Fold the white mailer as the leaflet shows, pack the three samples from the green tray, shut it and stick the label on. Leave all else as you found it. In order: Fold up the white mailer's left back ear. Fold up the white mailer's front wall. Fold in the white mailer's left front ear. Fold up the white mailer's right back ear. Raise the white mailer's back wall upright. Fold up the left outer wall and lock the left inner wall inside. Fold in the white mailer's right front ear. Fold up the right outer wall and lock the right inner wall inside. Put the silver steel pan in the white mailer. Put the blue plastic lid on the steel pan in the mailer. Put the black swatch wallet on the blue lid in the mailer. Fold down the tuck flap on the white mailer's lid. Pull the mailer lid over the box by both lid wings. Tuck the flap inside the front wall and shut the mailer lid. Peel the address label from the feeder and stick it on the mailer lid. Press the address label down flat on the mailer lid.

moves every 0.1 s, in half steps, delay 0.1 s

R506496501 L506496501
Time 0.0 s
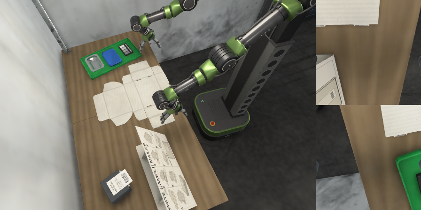C559 R475750528500600500403500475126t500425646i512574647m488574647e539664535 L513755385500600500597500525126t500575645i512426647m488426647e568661410

hold
R506498501
hold
hold
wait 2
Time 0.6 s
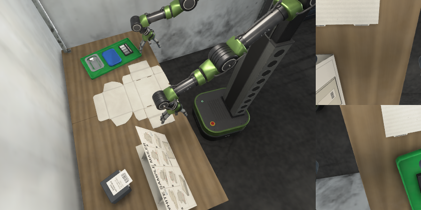C559 R475750528500600500403500475126t500425646i512574647m488574647e539664535 L512755385500600500597500525126t500575645i512426647m488426647e567660410

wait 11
R502496499499502503500t500501500i500499500m500499500 L501494502499498503500t500499500i500501500m500501500
R490496492497508507500t500503501i500498501m500498501 L474484500497492514500t500497501i500503501m500503501
R478494483495516515500t500511504i500492503m500492503 L444476497493482523500t500489504i500509503m500509503
R466492476491522520500t500504500i500498500m500498500 L431474499492476529500t500496501i500502501m500502501
R463492471491524522500t500509503i500493502m500493502 L433480502495472529500t500490503i500507502m500507502
R460488471488526522500t500497497i500502498m500502498 L440484507498470527500t500503497i500499498m500499498
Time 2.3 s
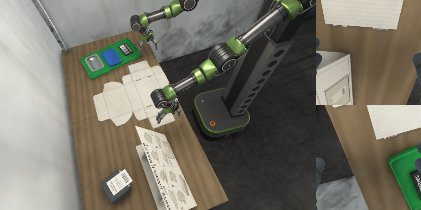C559 R471749525493600497402493483119t500432648i512569648m488569648e539665535 L504752384489599496594511533120t500568648i512431648m488431648e568660410

R460486471488528522500t500500498i500499498m500499498 L446484508500470526500t500501497i500505498m500505498
R461484472487528520500i500500498m500500498 L449482509502470525500t500502497i500500498m500500498
R463482471487528520500t500502499i500494499m500494499 L451480509502470525500t500497499i500502499m500502499
R464480473486528518500t500504500i500496500m500496500 L453480511503470524500t500495500i500504500m500504500
R466478472486528518500t500504500i500495500m500495500 L454478510503470524500t500495500
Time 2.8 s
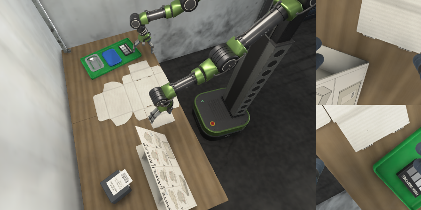C559 R462747519478597492402478503114t500434646i512564647m488564647e540666535 L492750386474596492581527552114t500566645i512435647m488435647e569662411

R466476472485530517500t500504500i500495500m500495500 L455474512505470523500t500495500i500504500m500504500
R466474472485530517500t500504500 L457472510507468522500t500495500i500504500m500504500
R467472474482530516500t500504500i500495500m500495500 L458470512507468522500t500495500i500504500m500504500
R470470474482530516500t500504500i500495500m500495500 L461470513508468521500t500495500i500504500m500504500
R471470476481530514500t500504500i500495500m500495500 L462468514510470520500t500495500i500504500m500504500
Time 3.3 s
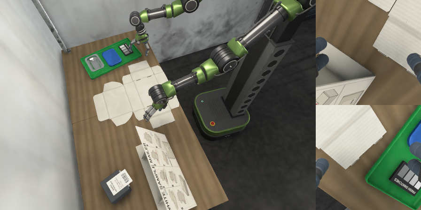C559 R454742513465593488408469525101t500440646i512558647m488558647e542668536 L482745387462592488564535568100t500559645i512442647m488442647e571664412

R472468475481530512500t500504500i500495500m500495500 L464466513510470520500t500495500i500504500m500504500
R472466475480530510500t500504500i500495500m500495500 L466464514513470520500t500495500i500504500m500504500
R472466475480530510500t500508500i500495500m500495500 L467464516513470520500t500495500i500505500m500505500
R475464475480528510500t500504500i500495500m500495500 L467462516514470519500t500495500i500505500m500505500
R477462474478528509500t500504500i500495500m500495500 L470460516516472518500t500495500i500505500m500505500
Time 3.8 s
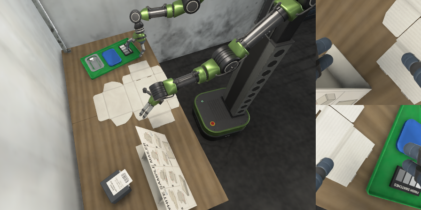C559 R448736508455588485419467548086t500447646i512551647m488551647e544670536 L474738390452587486543537583087t500551645i512448647m488448647e573668413

R480460475476528508500t500504500i500495500m500495500 L473458517518472517500t500495500i500505500m500505500
R481460477475528506500i500495500m500495500 L475456520518472517500t500495499i500505500m500505500
R482458478475528506500t500504500i500495498m500495498 L475454520520472516500t500495497i500505500m500505500
R482456478475528506500t500504499i500495496m500495496 L478456521520474516500t500495494i500505498m500505498
R483456477474528504500t500504497i500495493m500495493 L481454522522474517500t500495494i500505496m500505496
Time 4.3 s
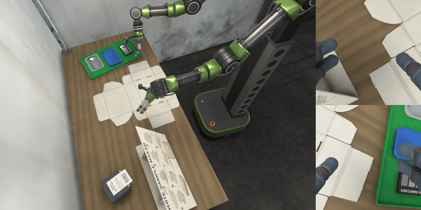C559 R443729503448583481431473567073t500453646i512543646m488543646e546672537 L468730394446583486522530593072t500544644i512455647m488455647e576670415

R486456478473528503500t500506494i500496493m500496493 L482452523522476517500t500495493i500506493m500506493
R488454477472526501500t500506493i500496493m500496493 L484450524524476516500t500496494i500505493m500505493
R489454479472526501500t500505493i500496493m500496493 L485450526526476515500t500495493i500504493m500504493
R491452478471524499500t500505493i500496494m500496494 L488448526527478514500i500504493m500504493
R492450479471524499500t500505493i500495494m500495494 L489448528527478514500t500495495i500504493m500504493
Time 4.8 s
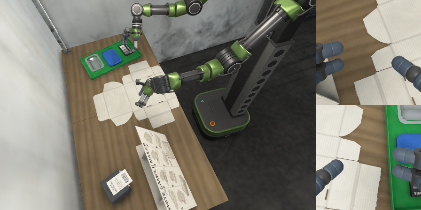C559 R440720499443579477446486583057t500461637i512535635m488535635e548673537 L464721398439579489503516599055t500536634i512464637m488464637e579674416

R494450480470524498500t500505494 L491448527527480514500i500505495m500505495
R496448479470522498500t500505495i500495498m500495498 L494446528529480512500t500497499i500502500m500502500
R499448479469522496500t500504498 L495444529529482512500t500490496i500507499m500507499
R500450481472520496500t500504499 L499446529530484510500t500498499i500500499m500500499
R500462486479514497500t500505498i500496499m500496499 L499460522521488508500t500491496i500506497m500506497
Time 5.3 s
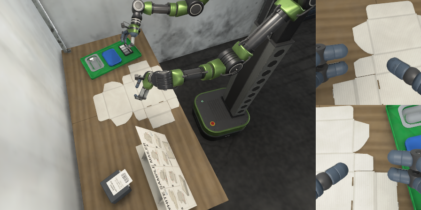C559 R438710494441575470460504591043t500469630i512529630m488529630e550675537 L462711404434575495488496599040t500528629i512470632m488470632e582676418

R502478492487508499500t500509496i500493498m500493498 Lt500502501i500501499m500501499
Rt500501500i500500501m500500501
Ri500502501m500502501
Rt500496502
hold
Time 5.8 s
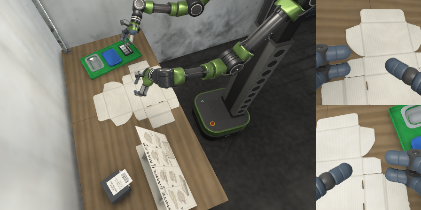C559 R438707493440573468464512593037t500472629i512527631m488527631e551676538 L461707406432573498484488598039t500528629i512472631m488472631e583677419

hold
hold
R504498502 L506496501
R506496501
L506496501
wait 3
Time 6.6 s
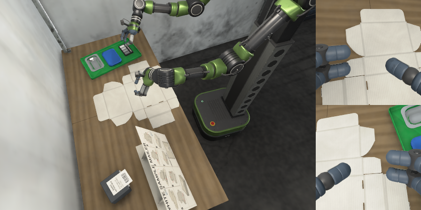C559 R438706493440573468464512593040t500471629i512528631m488528631e551676538 L462706406432573498485488598039t500528629i512472631m488472631e584678419

B500496504
B501485515
B501472528
B501467533
B501473525
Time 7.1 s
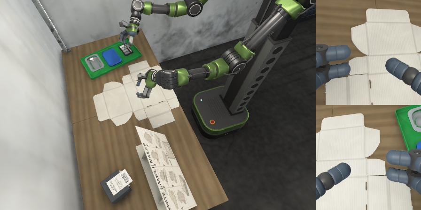C559 R437706487442573465459511591040t500471629i512528631m488528631e548676539 L465707402432573494479488597039t500528629i512472631m488472631e585678422

B501487511
hold
hold
hold
hold
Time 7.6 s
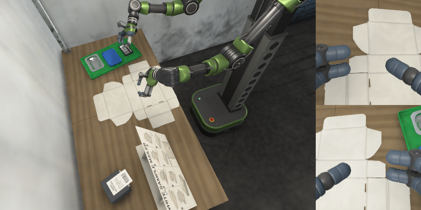C559 R435706487443573463456511589040t500471629i512528631m488528631e544676542 L466707402433573492476488596039t500528629i512472631m488472631e587678426

hold
hold
hold
hold
hold
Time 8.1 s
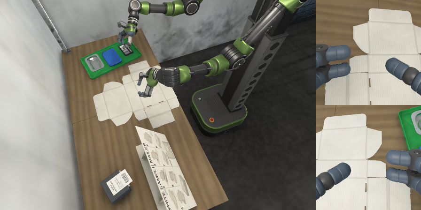C559 R435707488443573462456512589040t500471629i512528631m488528631e544676542 L466706403433573492476489596039t500528629i512472631m488472631e587678426

hold
hold
R503498501
R502498503
R502502503 L502500503
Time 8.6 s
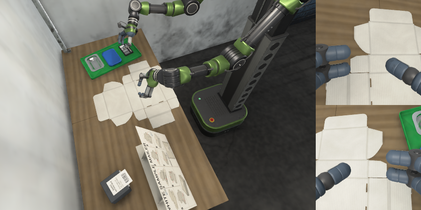C559 R435706487443573463456511589040t500471629i512528631m488528631e544676542 L466707402433573492476488596039t500528629i512472631m488472631e587678426

R502510503e494508499 L502510503e494508499
R503522501e494520499 L503524501e494522499
R503538498e494538499 L503538501e494538499
R502550499e494548499 L502550499e496548498
R502564499e496554498 L502562499e496554498
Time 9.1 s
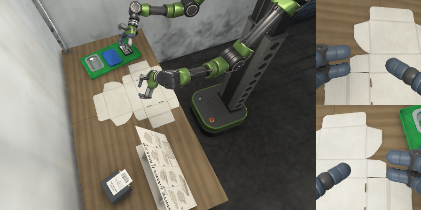C559 R435711487443573463456512589040t500471629i512528631m488528631e544679542 L466711402433573492476488596039t500528629i512472631m488472631e587681426

R503568501e497556499 L503568501e496556498
R504564502e497556499 L503564501e497556499
R504560502e497554499 L504560502e496554498
R503556501e494552499 L503556501e496552498
R503554501e494552499 L503554501e494552499
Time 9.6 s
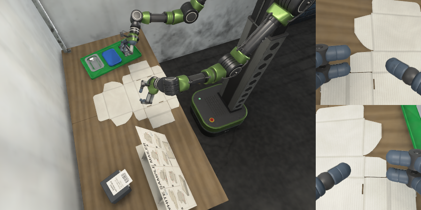C559 R435724487443573463456512589040t500471629i512528631m488528631e544691542 L466724402433573492476488596039t500528629i512472631m488472631e587692426

R503554501e494552499 L503554501e494552499
R503552501e494552499 L503552501e494552499
R503552501e494552499 L503552501e496552498
R503552501e494552499 L503554501e496552498
R503552501e494552499 L503554501e494552499
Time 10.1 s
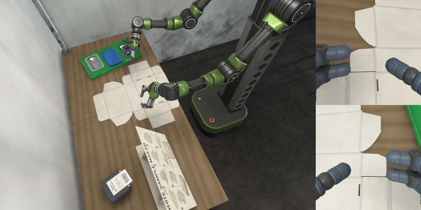C559 R435735487443573463456512589040t500471629i512528631m488528631e544702542 L466735402433573492476488596039t500528629i512472631m488472631e587703426

R503554501e494552499 L503554501e494552499
R503552501e494552499 L503552501e494552499
R503552501e494552499 L501552502e494552499
R503552501e494552499 L501552502e494552499
R503552501e494552499 L501550502e494552499
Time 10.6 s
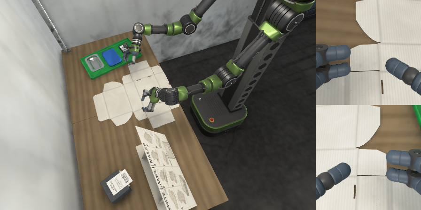C559 R435746487443573463456512589040t500471629i512528631m488528631e544713542 L466746402433573492476488596039t500528629i512472631m488472631e587714426

R503544501e494552499 L503544501e494552499
R503532501e494542499 L503532501e496542498
Re494526499 Le496526498
hold
hold
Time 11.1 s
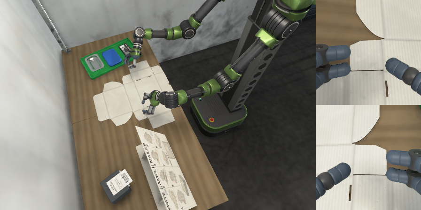C559 R435753487443573463456512589040t500471629i512528631m488528631e544723542 L466753402433573492476488596039t500528629i512472631m488472631e587724426

hold
hold
R494530501502500492500 L499530494505500492500
R487558501504498483500 L493558488508500483500
R479582501506498475500 L489580483511502476500
R478588502506498472500 L487588482511502476500
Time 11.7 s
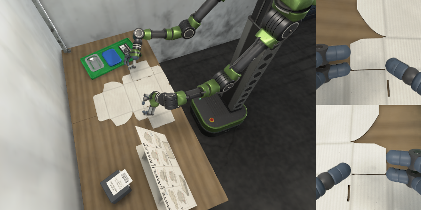C559 R435757487446575463456512589040t500471629i512528631m488528631e542721541 L466757402435576493476487596039t500528629i512472631m488472631e585723425

R482584502507498474500 L489584483509502478500
R489572502506498480500 L494574487509500480500
R499554503 L501556494
R506540501503500493500 L507540500503500493500
R508532502501500497500 L509532504
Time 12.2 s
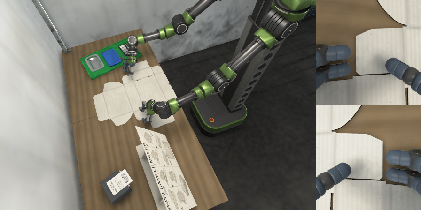C559 R431773487459584465457516589040t500471629i512528631m488528631e529709539 L464773399447585499474485595039t500528629i512472631m488472631e575713419

R510528501 L509526506
R516518499 L511520510
R523510502501500497500 L516510514501500497500
R534508505504500488500 L527510516505500490500
R539508509507500477500 L535510518511502479500
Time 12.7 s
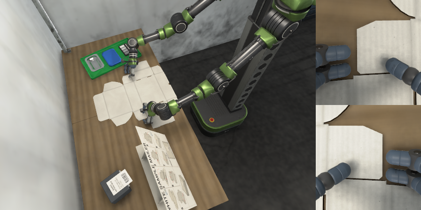C559 R432777487460585466457516589039t500471629i512528631m488527629e528707539 L465777399448585499474485595039t500528629i512472631m488473630e575712420

R552508515509500469500 L548510520515502472500
R565508521508500464500m500502502 L563510524516502466500m500498502
R584508528509500461500 L580510530517500463500
R594508533511500460500m500503503 L592510534517500463500m500497503
R597508534511500460500 L592510534517500463500m500496504
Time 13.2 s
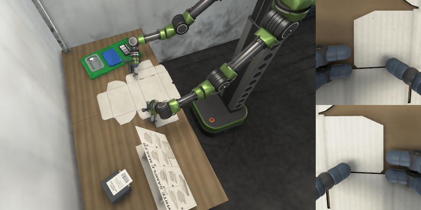C559 R442778490476593471460518590039t500471629i512528631m488526629e531711540 L474778403463593507473482594038t500528629i512472631m488474629e576714420

R590508531512500462500m500504503 L586510531517500463500m500495504
R574510527512500462500m500504503 L571510526515500464500
R558510520510502463500 L555510520515500464500m500495504
R537508514508502471500m500504503 L536510513512500474500m500494504
L521508508
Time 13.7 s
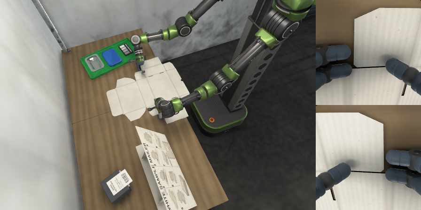C559 R458779496500598478465520591039t500471629i512528631m488527630e535716541 L489779409486598516468480593038t500528629i512472631m488474630e580718421

hold
Rm500505503 Lm500494503
L509508504m500493503
L508508502502500499500
R509502499498500501500i500501501m500506503 L507508503m500493504
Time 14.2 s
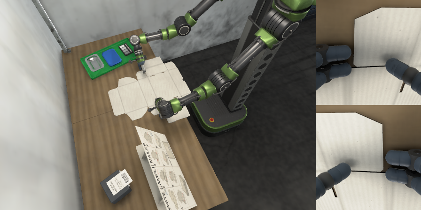C559 R460779497507598481467520592039t500471629i512527630m488527630e534714541 L491779410493598519467480592038t500528629i512473630m488473630e578716421

R519474486499500510500i500502501 Li500499501
R535446469498500520500t500498500i500503501m500507503
R557436441499502536500i500502500m500505502
R580444417500504549500t500496500i500503500m500502499 Li500499501
R599472398506504555500m500499498 Lm500493503
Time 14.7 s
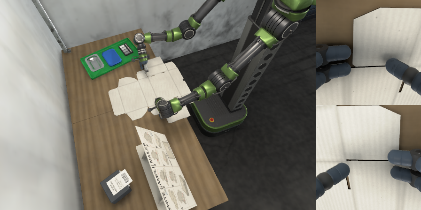C559 R465772491495598480465516592045t500470629i512530631m488534633e543722540 L491779410493598519467480592039t500528629i512472630m488473631e578716421

R609496391513506555500t500497502i500503501m500499499
R602514398516506549500t500498501 L501508497
R586528415516506540500 L494506494
R560534441511504526500 L487504491i500498501m500492503
R537540465507502515500 L481502488
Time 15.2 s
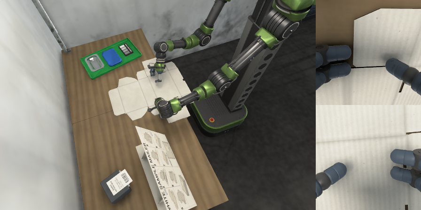C559 R483773472462592490466496594050t500466631i512533632m488533632e570736537 L491779410493598519467480592039t500528629i512473630m488472631e578715420

R517542482 L483502496
R507544493 L487504506m500494503
R503532498 L492504514501502502500
Rt500499501 L495504518m500497503
L495504515i500501499
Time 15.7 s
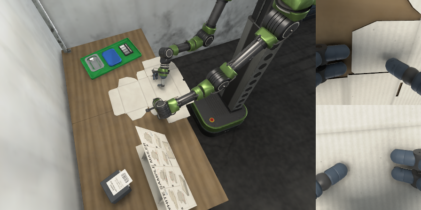C559 R486778469457590492467493594049t500467629i512533632m488534631e575738537 L488778409493598519467480592042t500528629i512471631m488467631e574711419

Rt500498502m500498501 L497502511m500501502
L498498508m500502501
Rt500497503 L499496506m500503501
Rt500496503m500496502 L499492506i500502500m500503501
L499486506500500500500i500503499m500503500
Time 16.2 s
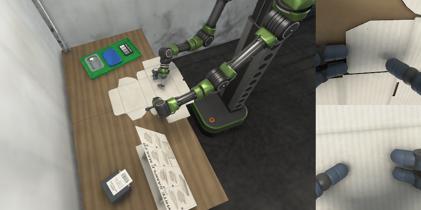C559 R486778468457590491467493594049t500468629i512533632m488535631e575738537 L487778411493598520467479592042t500528629i512470631m488469633e574712420

Rt500495504 L498480508i500504499m500504499
Rm500495502 L497474511i500505499
Rt500494504 L495462518m500505498
L492452529i500506499
Rm500494502 L487446539m500506497
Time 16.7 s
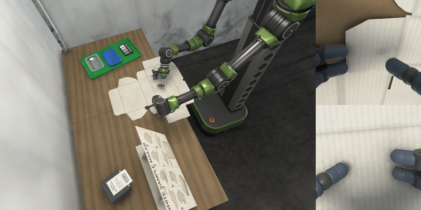C559 R486778468457590491467494594049t500468630i512533632m488535632e575738537 L487773411493598519467480592042t500528629i512469631m488469633e575713420

Rt500493504 L484446550i500507498m500507497
Rt500492503 L481454559i500508498m500508497
Rm500493501 L479462568m500508497
Rt500492503 L476476574i500507500m500508499
Rt500492503 L476490574504502500500i500503501m500505500
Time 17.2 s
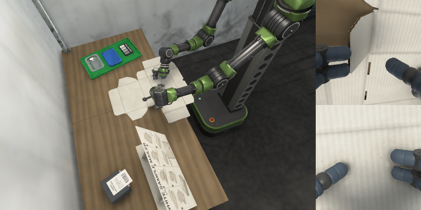C559 R486778469457590491467493594049t500467631i512533632m488534632e575738537 L484762420493598518467480592037t500528629i512475628m488473628e574714424

Rt500492503 L476504571508500502500i500498503m500500503
L478518566512500504500t500498500i500497503m500499503
L481530559517500504500i500498503
L483540556518500505500t500494498i500501502m500500502
L483544551520500506500t500493497i500503500m500502500
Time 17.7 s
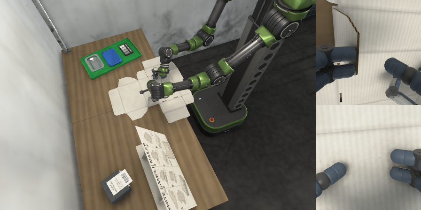C559 R486778469458590491467494594050t500466631i512533632m488532632e575738537 L479763434492597524468474591032t500527629i512478629m488477629e572714429

L484544546520500509500t500497499i500502500m500501500
L487550539519500507500t500499500i500502500m500502500
Rm500496501 L490554532519500507500t500499500i500502500m500502500
L494544520t500498500i500503500
Rm500497500 Lt500497500m500503500
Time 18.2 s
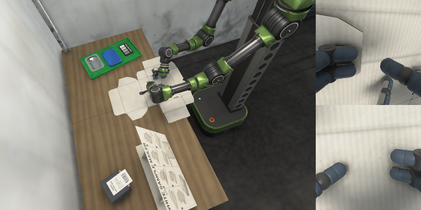C559 R486778469458590491467494594050t500466631i512533632m488532632e575738537 L476772442487592536469461587025t500522627i512481629m488479629e571712430

Lt500497500i500502500m500503500
Lt500502502i500497501m500498501
L500502500i500496502m500497502
Li500495502m500496502
Rm500498501 Lm500497502
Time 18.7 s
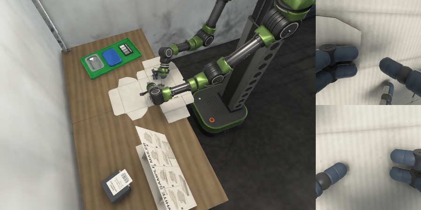C559 R486778469458590490466494594049t500467630i512533632m488532631e575738537 L476775443486591538470460586025t500522629i512480630m488480630e570711430

Li500499500
hold
Rt500492503 L502498499t500502501i500498500m500496501
Rm500499501 L512482493490500504500t500502500m500496500
L528462487476500508500m500496500
L542444483466500510500
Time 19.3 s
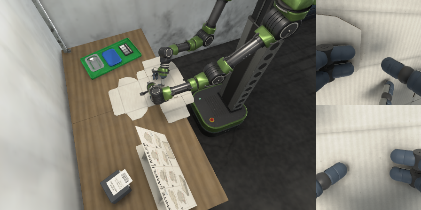C559 R486778469458590490466494594049t500467630i512533632m488532631e575738537 L477773442486592536470461587030t500524630i512477631m488476631e571712430

L557440485459502514500t500503500i500497500m500496500
Rm500499502 L572444490455506519500m500496500
L588456497454514522500t500505500i500495500m500496499
Rt500491504m500500502 L599472507456520523500m500498499
L603486513458526524500t500505500i500495500m500497500
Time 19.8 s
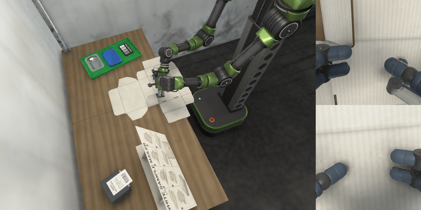C559 R486778469458590490466494594049t500467630i512533632m488532631e575738537 L489763440475596509477485596039t500528629i512473631m488471631e587728437

L603494518458528524500m500498500
L604496520459528526500t500505502i500495502m500496502
L606498523459528526500m500497502
Rt500490503 L610500525460530527500t500506506i500495506m500495506
Rm500501502 L617506528460530527500
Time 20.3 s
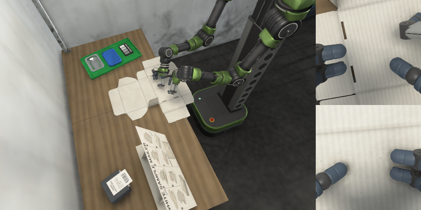C559 R486778469458590490466494594049t500467631i512533632m488532631e575738537 L510762443458590488496511599050t500534631i512467633m488467632e611739445

L623516534461530529500t500505507i500495507m500495507
L631524536461530532500i500497504
L628534535465528531500t500505506i500495506m500495506
L619542532469524529500i500497504
Rt500490503 L597554527476520522500t500505506i500495506m500496506
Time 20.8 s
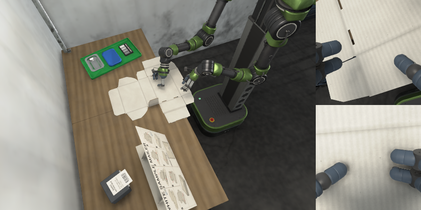C559 R486778469458590491467494594049t500467631i512533632m488532631e575738537 L534766450438575477510537592066t500542640i512459642m488459642e645743450

Rm500502502 L572568516483512515500
Rt500489504 L534562505
L492540491i500500501m500500501
L465506486500502500500
L457474484
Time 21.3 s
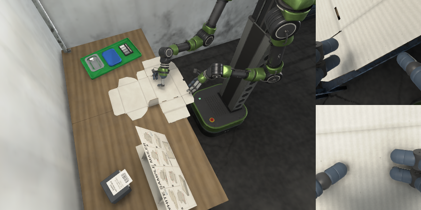C559 R486778469457590491467494594049t500467631i512533632m488532632e575738537 L543775452430567475513547588073t500546645i512455647m488456647e666738449

Rm500503503 L463454486501500497500
L465440486502500496500t500499500
L459436483506496491500
Rt500489503 L448438481510494486500t500496500
Rm500504502 L440446479513492480500
